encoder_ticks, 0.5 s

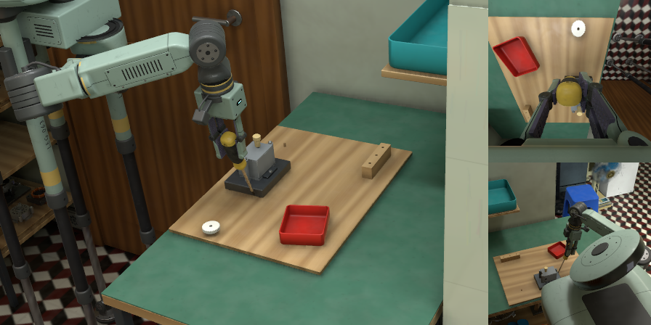R joints 75 107 -75 104 -63 96 124, 659 -126 175, 0 13 -99, -100 0 0, 31. Torso joints 611. Base. Camera 1503 -1283 1008, -49 70 -52, 85 52 -11
2905,3266,1200,3232,1330,3141,3456,31,611,0,0,2048

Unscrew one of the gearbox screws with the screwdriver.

2909,3248,1213,3222,1381,3119,3452,0,611,0,0,2048
